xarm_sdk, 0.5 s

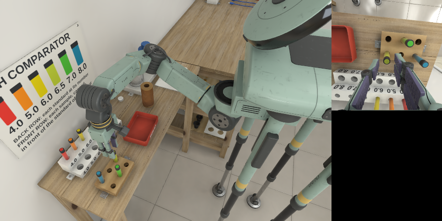R 598 254 109, -1 0 -100, 4 100 0, 33. Base. Camera 289 616 767, 19 -65 -73, -96 -27 -1
arm.set_servo_cartesian([598.1, 254.4, 109.2, -179.8, -0.4, 177.8])
arm.set_gripper_position(234)
base.move(0.0, 0.0, 0.0)

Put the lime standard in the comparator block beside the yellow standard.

arm.set_servo_cartesian([597.9, 254.4, 77.2, -179.8, -0.4, 177.8])
